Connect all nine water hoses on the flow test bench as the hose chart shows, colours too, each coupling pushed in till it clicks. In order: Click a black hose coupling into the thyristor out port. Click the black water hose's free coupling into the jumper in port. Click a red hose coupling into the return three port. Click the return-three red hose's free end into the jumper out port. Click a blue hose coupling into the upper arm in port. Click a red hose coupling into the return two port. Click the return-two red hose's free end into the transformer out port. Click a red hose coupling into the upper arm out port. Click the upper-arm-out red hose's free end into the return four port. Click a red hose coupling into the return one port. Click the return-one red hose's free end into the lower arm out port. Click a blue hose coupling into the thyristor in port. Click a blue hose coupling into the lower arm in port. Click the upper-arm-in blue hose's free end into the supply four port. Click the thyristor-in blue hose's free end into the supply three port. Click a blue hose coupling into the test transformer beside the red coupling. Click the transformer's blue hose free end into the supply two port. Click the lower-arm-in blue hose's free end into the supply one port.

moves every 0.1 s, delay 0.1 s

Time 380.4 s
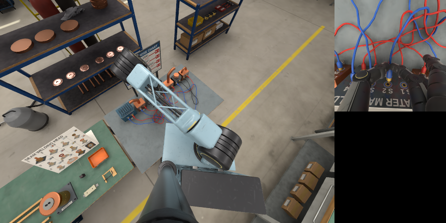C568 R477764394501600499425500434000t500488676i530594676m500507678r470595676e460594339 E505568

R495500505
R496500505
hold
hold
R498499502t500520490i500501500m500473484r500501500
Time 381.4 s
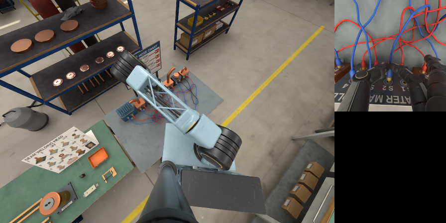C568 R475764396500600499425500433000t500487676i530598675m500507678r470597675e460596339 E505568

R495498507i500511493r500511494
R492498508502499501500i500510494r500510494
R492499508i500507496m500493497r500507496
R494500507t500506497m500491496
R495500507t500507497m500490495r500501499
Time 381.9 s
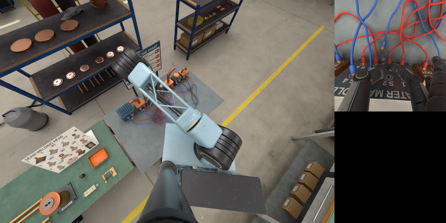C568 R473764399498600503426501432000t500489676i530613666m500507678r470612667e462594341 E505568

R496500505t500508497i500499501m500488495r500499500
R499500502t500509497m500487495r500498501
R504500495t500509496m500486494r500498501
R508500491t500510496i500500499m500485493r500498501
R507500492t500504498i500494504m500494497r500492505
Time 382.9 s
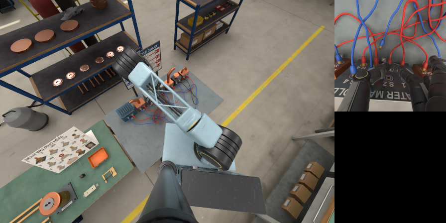C568 R474764398498600503426501432000t500488675i530607670m500508678r470607670e462594341 E505568

R512502489499505500500t500493500i500512492m500507500r500513491
R517504485499507499500t500490501i500515489m500511501r500514489
R520507484499508499500i500511491r500511491
R520510484499509499500t500495500
R519512487499508499500
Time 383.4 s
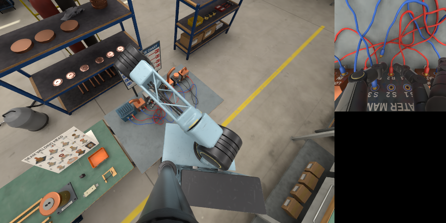C568 R482767391499600502418500442016t500479676i530623658m500519679r470623658e465593344 E505568

R517513490498507499500
R514512492499506499500t500501500m500499499
R508507496t500501500
R503502498500501500500m500499500
hold
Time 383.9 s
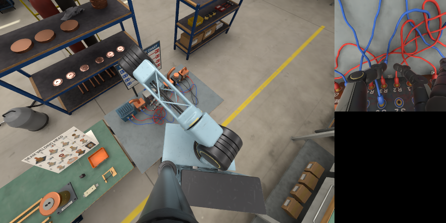C568 R488771388500600501414501449016t500479676i530624657m500518678r470624657e466596347 E505568

hold
R506502494498504503500e517496515
R512506486496507507500e532494528
R518509482495510509500
R518512482495510510500
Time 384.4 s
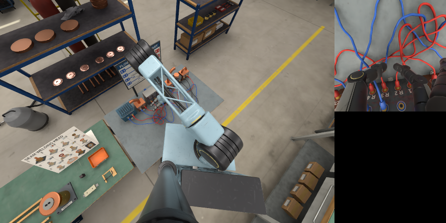C568 R491774383493600497410492457015t500479676i530624657m500518678r470624657e476594355 E505568

R513518486497507507500
R508523491498504504500
R503523496499502502500
R501518499
R501510500
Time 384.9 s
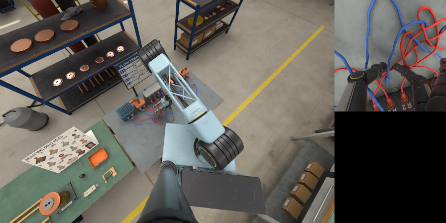C568 R495784379486599494408484464015t500479676i530624657m500518678r470624657e483603363 E505568

hold
R500500500
hold
Rt500501501m500498500
R501500500t500504501m500495500
R502499500t500505500m500495500
R502500500t500506500m500494500
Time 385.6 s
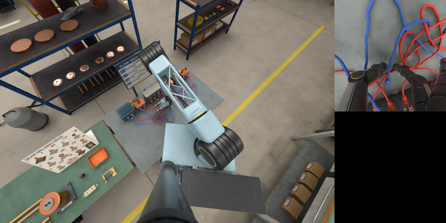C568 R495784379485599494408484464012t500480676i530624657m500516678r470624657e483604363 E505568

R501501500t500506500m500494500
Rt500505500m500494500
Rt500506499m500493499
R500500500t500503499m500497499
Rt500511495i500497502m500485493r500498502
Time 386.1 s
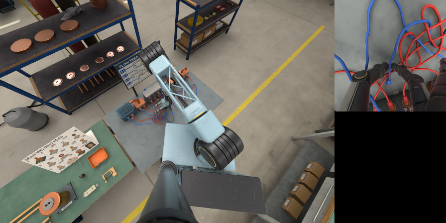C568 R495785379485599494408484464003t500485677i530624657m500511680r470624657e483604363 E505568

Rt500519491i500494505m500474486r500493506
R500499500t500524488i500492506m500465480
R502492498t500524488i500492506r500492506
R505485494i500492506m500466481r500492506
R509484490i500492505r500492506
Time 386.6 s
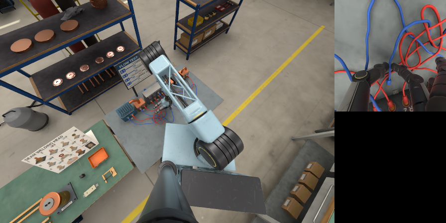C568 R496784379485599494408484464002t500486677i530616663m500511679r470617663e484603363 E505568

R512489486i500492505r500492505
R513497484i500492505r500492505
R513503484i500493504r500492505
R510510487i500493504r500492505
R506513493i500494504
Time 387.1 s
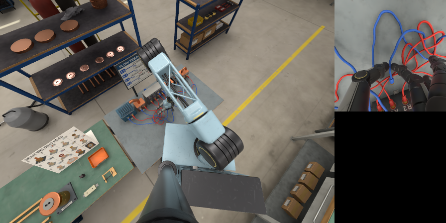C568 R502780371485599494408484464002t500486677i530603671m500511679r470603672e482601362 E505568

R503510497i500495503
Ri500494503r500499500
hold
Rr500499500
Rr500497501
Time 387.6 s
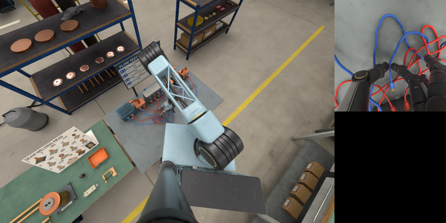C568 R503783370485599494408484464002t500486677i530595676m500511679r470599675e482604362 E505568

hold
Rt500517492i500507497m500475487r500506497
Rt500505496i500520489m500493495r500518489
Rt500496499i500522486m500505499r500521487
Rt500495499i500521485m500507499r500519487
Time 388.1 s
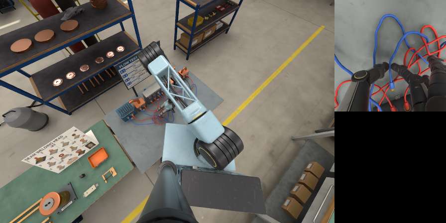C568 R503783370485599494408484464003t500485676i530608670m500512678r470608669e482604362 E505568

Rt500494500i500513490m500507500r500512491
Rt500496500r500507494
Rt500499500m500504501
hold
hold
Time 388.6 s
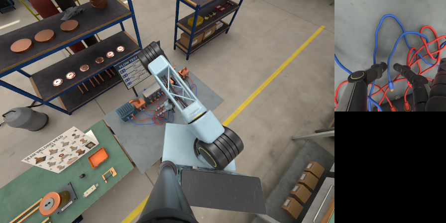C568 R503783370485599494408484464016t500480676i530625657m500519678r470624657e482604362 E505568

hold
Rm500500501
hold
Rm500499500
hold
R500500501
R498501507500497500500
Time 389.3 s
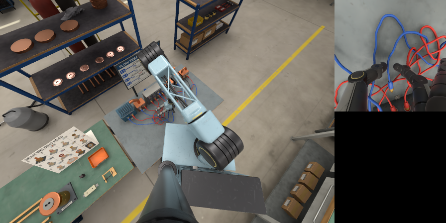C568 R503783370485599494408484464015t500480676i530625657m500518678r470625657e482604362 E505568

R496501514500494500500
R495501518500492499500
R494501518500492499500m500499500e498501499
R492501517501493499500e495503497
R492501514501494499500e495502497
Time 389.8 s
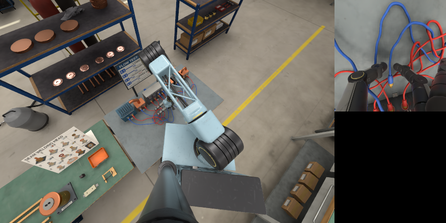C568 R500784377487599493413485454014t500480676i530625657m500518678r470625657e483604363 E505568

R496501508e498501499
R499500503500498500500
hold
hold
R499500501t500501500m500498500
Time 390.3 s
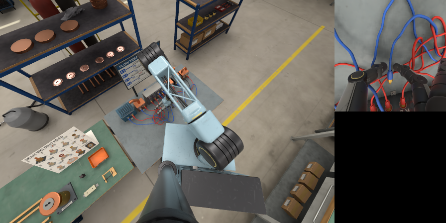C568 R499784381488599493415486449014t500480676i530625657m500517678r470625657e482605363 E505568

R498500502t500504500m500495500
R498501502t500504500m500495500
Rt500504500m500494500
R500501500t500504500m500494500
Rt500504500m500494500
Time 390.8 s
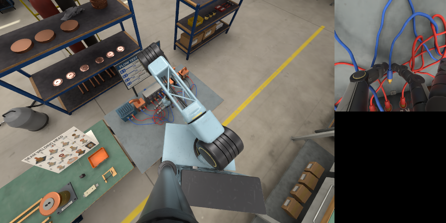C568 R498785381488599493415486450004t500484676i530625657m500512679r470625657e482605363 E505568

Rt500505500m500493499
Rt500506500m500493499
Rt500506498m500491496r500499501
R500499500t500515493i500497503m500478489r500494505
R500493499501499499500t500522489i500493506m500467481r500493506
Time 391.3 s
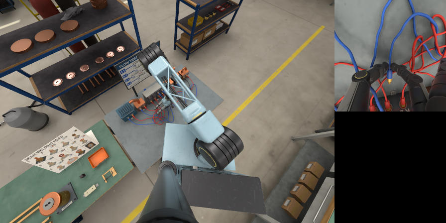C568 R498785381488599493415486450002t500485677i530625657m500510680r470624657e482605363 E505568

R499486498502498498500t500524488i500492506m500464479r500492506
R496481496502497497500i500492506r500492506
R493481494502496497500i500492506r500492506
R491484494502497497500i500492505r500492505
R492487495501497497500i500492505r500492505
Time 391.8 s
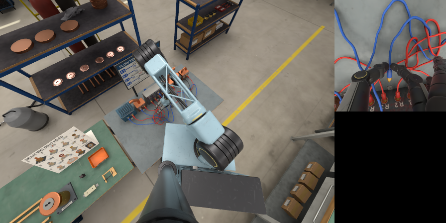C568 R496777379492600496417491445001t500485677i530611668m500510679r470610668e478597357 E505568

R495492497i500492505r500492505
Ri500492505r500492505
Ri500492505r500492504
Ri500494503r500494503
Rr500495502
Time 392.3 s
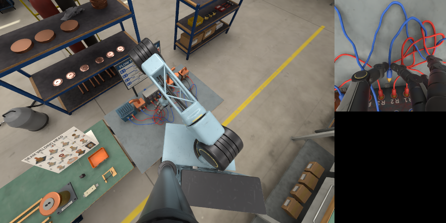C568 R494775379494600496418493444001t500485677i530600674m500510679r470599674e476595355 E505568

R499498500501500500500i500498501r500496502
R495492502502499500500i500497501
R491484503503498500500
R488478504505498501500
R487476505505498501500i500499500e493478485
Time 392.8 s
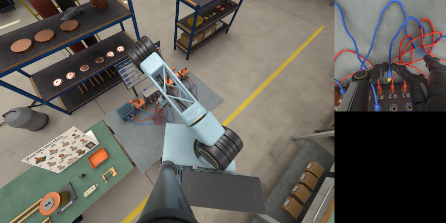C568 R491769380494600500419495442001t500485677i530595676m500510679r470595677e475589352 E505568

R486477509505497501500
R485482512505497500500
R484493516505497500500
R482503518505497501500
R484508519
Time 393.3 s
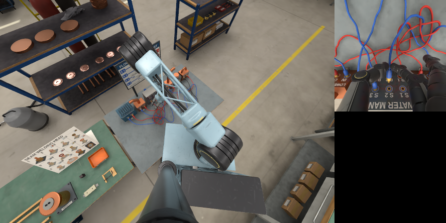C568 R483763387492599508422499437001t500485677i530594676m500510679r470595677e471585347 E505568

R487508516
R493505510
R497501504
hold
R499499500501500500500
